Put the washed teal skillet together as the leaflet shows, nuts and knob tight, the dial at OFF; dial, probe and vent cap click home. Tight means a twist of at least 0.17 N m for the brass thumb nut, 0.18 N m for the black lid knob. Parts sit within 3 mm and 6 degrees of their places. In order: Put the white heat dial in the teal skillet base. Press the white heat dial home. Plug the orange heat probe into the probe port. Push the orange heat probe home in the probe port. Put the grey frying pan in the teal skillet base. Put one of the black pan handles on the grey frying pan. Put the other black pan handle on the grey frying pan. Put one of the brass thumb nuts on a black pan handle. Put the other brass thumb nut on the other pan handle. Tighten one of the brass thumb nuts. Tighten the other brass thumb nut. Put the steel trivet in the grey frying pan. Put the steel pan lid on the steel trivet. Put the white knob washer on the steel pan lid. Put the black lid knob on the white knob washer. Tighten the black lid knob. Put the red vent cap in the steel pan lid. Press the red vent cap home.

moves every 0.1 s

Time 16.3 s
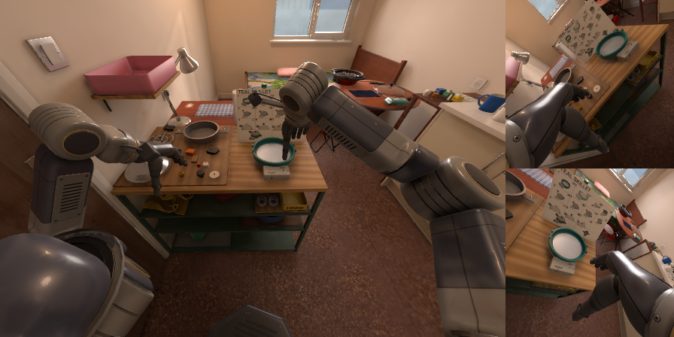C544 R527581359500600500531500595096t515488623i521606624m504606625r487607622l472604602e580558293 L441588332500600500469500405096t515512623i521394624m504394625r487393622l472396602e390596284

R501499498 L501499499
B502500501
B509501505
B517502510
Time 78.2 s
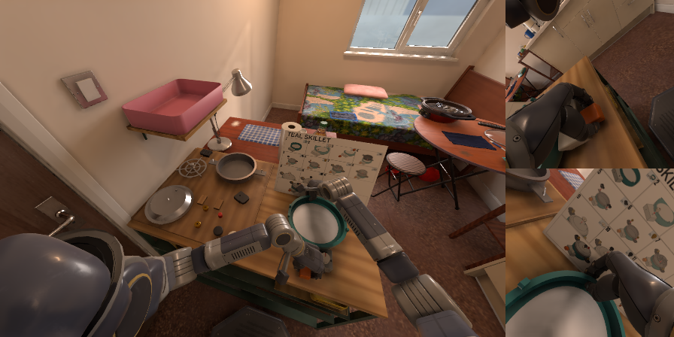C544 R563657362500600500508500600001t513544622i526560627m504562627r490543556l478542551e589615262 L543664292501600500404501529030t515476624i524431625m506431625r490460557l479460552e445631286

hold
hold
Lr500499499l500499499
hold
hold
Lr500498499
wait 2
Lt502482495i499510498m500509497
L500500499500499500500t501500500i500501500m500501500r500501500
Lt500501500i500499500m500499500
L499499499500501500500t500502500i500497500m500497500
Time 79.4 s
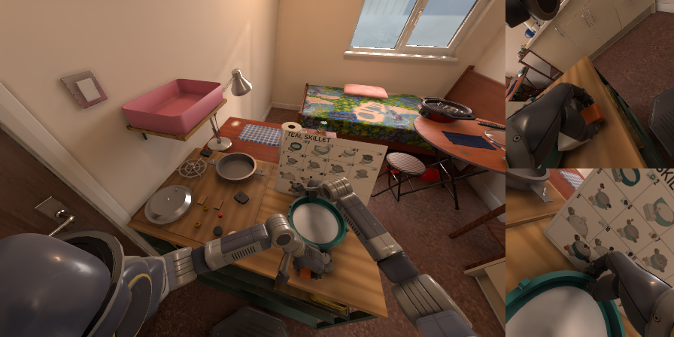C544 R563657362500600500508500600001t512544622i527560627m504562627r490543556l478542551e589615262 L543664292501600500404501528033t515478624i524431625m507430625r490458556l478459551e445631286

Lt500503500i500496500m500496500
Lt500508500i500492500m500492500r500501502l500501501
Lt500514500i500486500m500486500r500501504l501503503
L500499500m500489500l501502505
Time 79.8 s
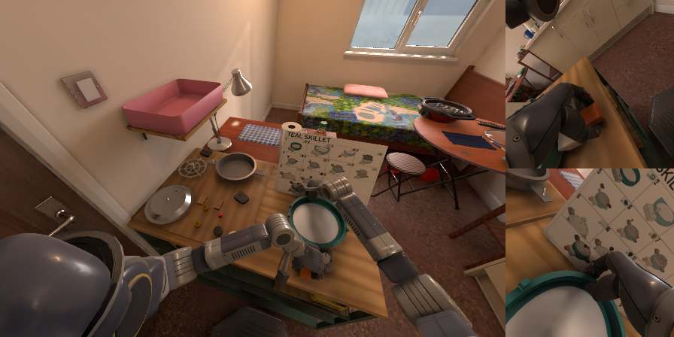C544 R563657362500600500508500600001t512544622i527560627m504562627r490543556l478542551e589615262 L543664292501600500404501529045t515483624i524424626m507424625r490459557l478459551e445631286

L500491500t500507500r500501506
L500483499t500502500
L500479499r500500504l500499503
L499480499500500501500r500500502
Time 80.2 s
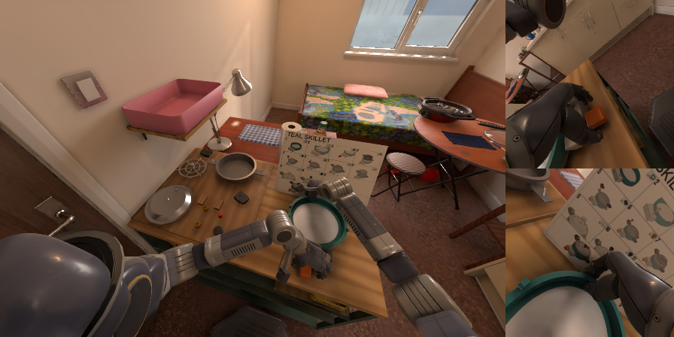C544 R563657362500600500508500600001t512544622i527560627m504562627r490543556l478542551e589615262 L543659292501600500404501529063t515493624i524414625m507415625r491460563l479461556e446630289

L499487500r500500502l500500502
Ll500500502
Ri493481492
Ll500500501
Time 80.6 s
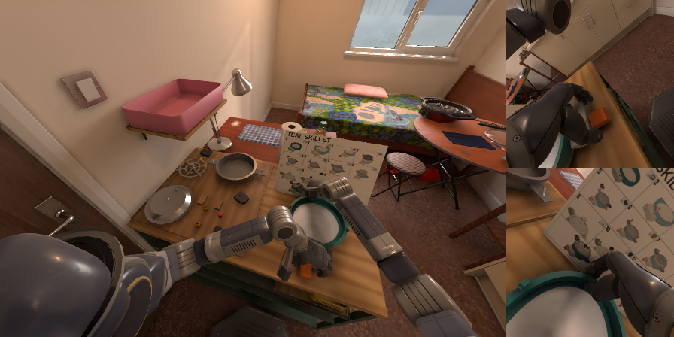C544 R563657362500600500508500600001t512545622i526560627m504562627r490543556l478542551e589615262 L543654292500600500404500529063t515493624i524414625m507415625r491460566l478461559e447629291

Rt503528484i496485495m501485494 L500499500499499500500t500495500i500504500m500504500
Rt501510496i500494499m501495498 L500492504499496500500t500487500i500512500m500512500
R501501499499499500500t501499500i502501500m500501500 L501485509498491500500i500512500m500512500
Rt500498500i501502500m499502500 L501485516496483500500t500497500i500501500m500501500
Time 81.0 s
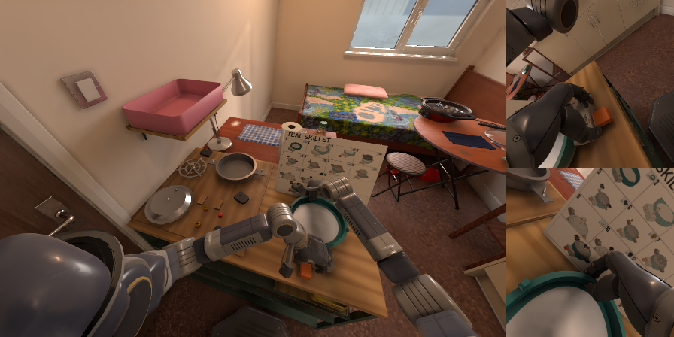C544 R563657362500600500507500600004t512543622i526561627m505563627r490543556l478542551e589615262 L543651294500600498403500522044t515483624i524424626m507424625r491460566l478461560e448629292

R500500499t500497500i501503500m499503500 L502489523494477499500t501486498i499506499m500506499r499500499l501500498
R500492499500501500500t500497500i501504500m500504500 L502492526493474499500t500498500i500503500m500502500r499500501l501500500
R500482499t502484502i499510499m501510499r500498503l501498502 L501492526493473498500t500499500i500502500m500501500
R501474494500498500500t502482502i498510498r500499503l500499503e509492502 L501492525494473497500t501489498i499508499m499507499r500500499l500500499
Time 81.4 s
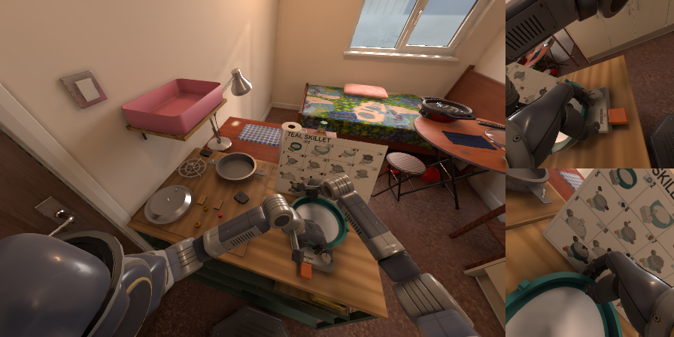C544 R563655361500600500508500600011t512540622i527565627m504566627r490543556l478542551e590614262 L544648303503599490400502490034t515476624i524427625m507428625r490460566l479461559e448629290

R502472486500495500500i498507499m502505499r500498506l501498506e513493496 L501492525495474497500t500501500i500501500m500501500r501500500l500500501
R506477472500491500500t501492501i498502499r500499503l500499504 L501492525495474497500
R509484459500487500500m501499499 L501492525495473496500r500500501l500500501
R511488452500484500500r500500502l500500502 L501493524495473496500i500498500
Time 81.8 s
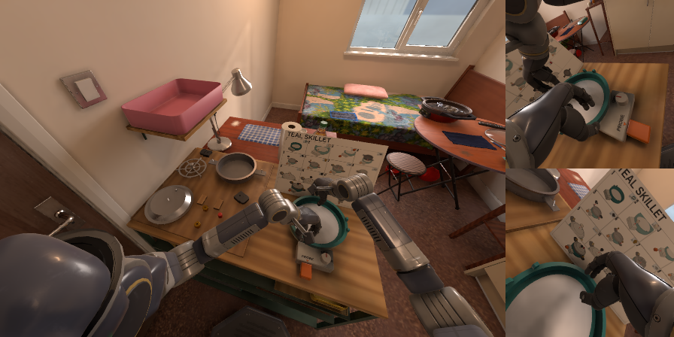C544 R566644350501600500495500600036t514522624i524573625m506573626r490541561l478539556e596614254 L545644315514598484415504447034t515477624i524429625m506429625r491460566l479461560e449630289

R511489450499483500500 L501493524496474495500
R511489451499483500500r500500502e511506462 L500493524497474494500
R510489452499483500500r500500502l501500502e509504463 L500492524497473494500
R510489453499484500500r500500502e505503464 L500492524497473494500
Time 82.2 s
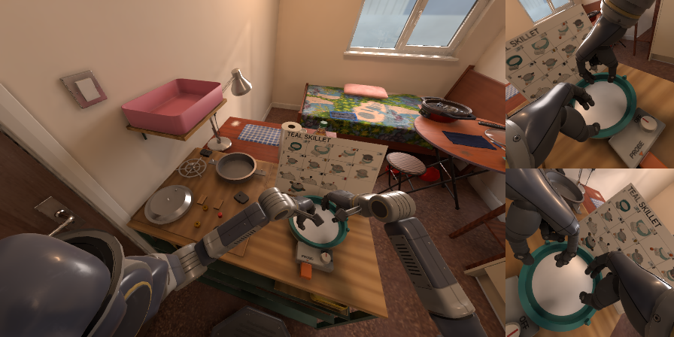C544 R570639332501600501474500596036t514521625i524573625m506572625r490541563l478539558e599618237 L546641325527595485438505421035t515478624i524428625m507428625r490460566l479461560e451631288

R510490455499485501500e503502467 L501492524498473494500
R507492465499488501500r500499501 L501492524499473493500
R504495476499492500500r500499501 L501493523499473493500
R502497488499496500500 L500493523500473493500e511495508
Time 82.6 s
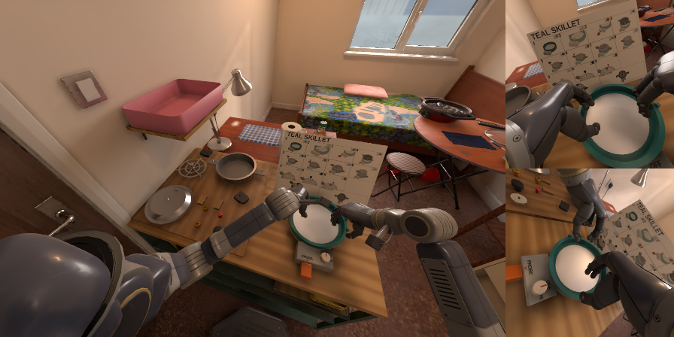C544 R574635315500600500455500589036t514521625i524573625m506572625r490540566l479539560e599620225 L548637338541591498480506402035t515478624i524428625m507428625r490460566l479461560e456630289

L500492523501473493500
L501492523501473493500
L502493523502473494500
L502493522503473494500
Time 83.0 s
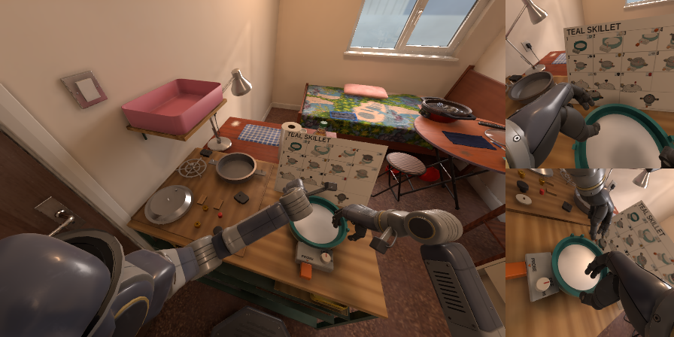C544 R574635314500600500454500589036t514521625i524573625m506572625r490540566l479539560e600619225 L549634349547587517521508403035t515478624i524428625m507428625r490460566l479461560e463627293

L502494521503474494500
L501501516502480495500
L500508510502487497500
L499507505501493498500
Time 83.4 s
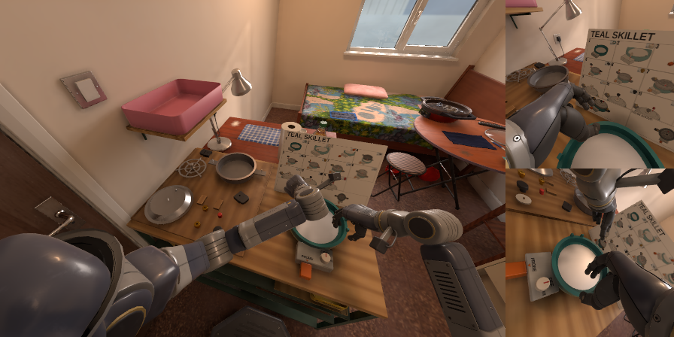C544 R574635314500600499454500589036t514521625i524573625m506572625r490540566l479539560e599619225 L550635357545583534550509414035t515478624i524428625m507428625r490460566l479461560e470624295

hold
hold
hold
L499500499
B500501500
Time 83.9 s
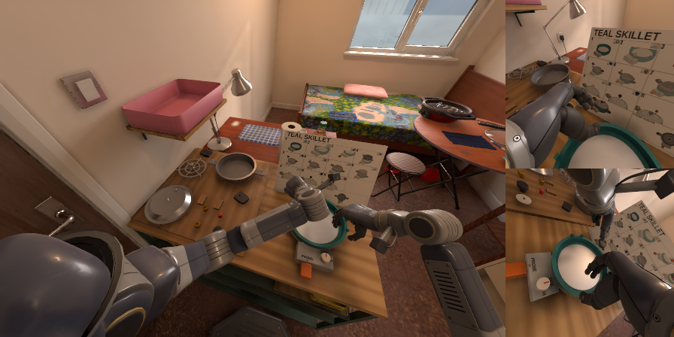C544 R574635314500600500454500589036t514521625i524573625m506572625r490540566l479539560e600619225 L550635358545582535552508415035t515478624i524428625m507428625r490460566l479461560e471624295

B500508500
B500522499
B500537499
B500549499
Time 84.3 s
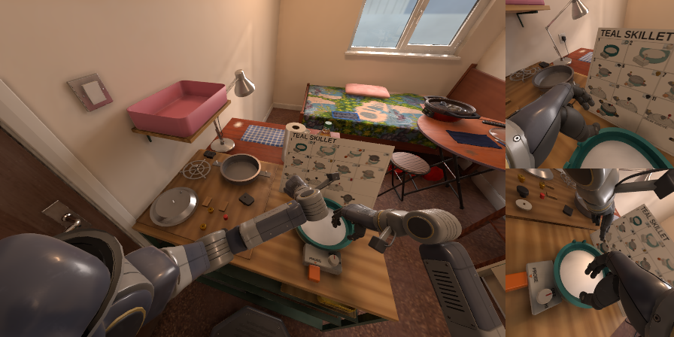C544 R573635314499600500454500589036t514521625i524573625m506572625r490540566l479539560e600619225 L548635358544582535552509415035t515478624i524428625m507428625r490460566l479461560e470624294

B500556499
B501558499
B501555499
B500548499
